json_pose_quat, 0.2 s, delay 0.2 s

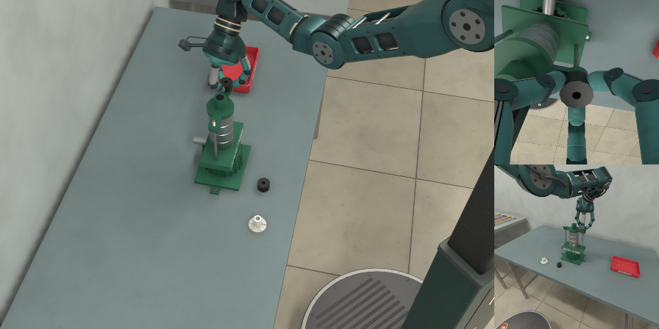R 566 175 254, 0 0 -100, 40 -92 0, 25, tips 0 -21 151, 18 10 151, -19 11 151. Base. Camera -355 781 1363, 49 -36 -79, -59 -81 0
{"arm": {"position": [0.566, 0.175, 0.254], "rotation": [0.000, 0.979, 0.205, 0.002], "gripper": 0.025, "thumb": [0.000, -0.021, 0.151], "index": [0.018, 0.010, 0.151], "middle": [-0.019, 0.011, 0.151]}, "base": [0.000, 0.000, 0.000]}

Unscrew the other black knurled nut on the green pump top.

{"arm": {"position": [0.567, 0.175, 0.255], "rotation": [0.001, 0.954, 0.299, -0.001], "gripper": 0.028, "thumb": [0.000, -0.023, 0.152], "index": [0.019, 0.012, 0.152], "middle": [-0.020, 0.012, 0.151]}}
